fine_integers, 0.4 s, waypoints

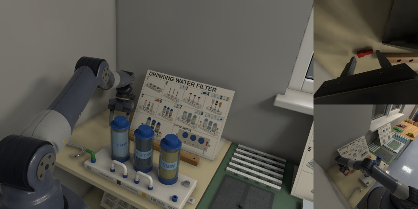R 625 162 28, -33 -4 -94, 30 -95 -7, 62. Base. Camera -217 -490 686, 79 42 -45, 50 -87 6
62476,16203,2814,-30411,-4915,5273,6195,0,0,0

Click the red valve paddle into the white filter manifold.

62448,16202,1857,-30416,-4909,5258,2195,2,9,-3
